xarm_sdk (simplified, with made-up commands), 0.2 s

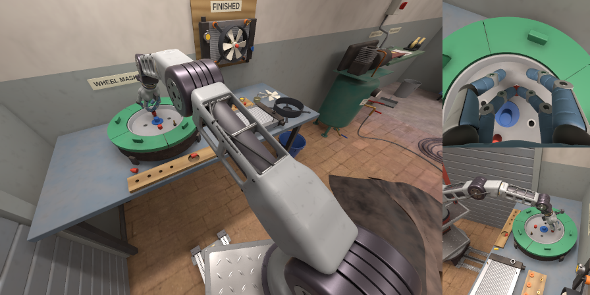R 1044 478 137, 32 34 -89, 72 -70 0, 34, tips 18 -25 147, 18 25 147, -18 8 147, -18 -8 147. Base. Camera 303 181 551, 69 -8 -72, -11 -99 0
arm.set_servo_cartesian([1044.3, 477.8, 136.9, -179.7, -27.7, 45.6])
arm.set_gripper_position(227)
arm.move_thumb(18.4, -24.8, 146.8)
arm.move_index(18.4, 24.9, 146.6)
arm.move_middle(-18.4, 7.9, 147.0)
arm.move_ring(-18.4, -7.9, 146.7)
base.move(0.0, 0.0, 0.0)

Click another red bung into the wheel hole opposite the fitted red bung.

arm.set_servo_cartesian([1044.4, 478.1, 131.2, -179.7, -27.8, 45.6])
arm.set_gripper_position(226)
arm.move_thumb(18.4, -24.7, 146.7)
arm.move_index(18.4, 24.6, 146.6)
arm.move_middle(-18.4, 7.6, 147.0)
arm.move_ring(-18.4, -7.7, 146.7)
base.move(0.0, -0.1, 0.0)
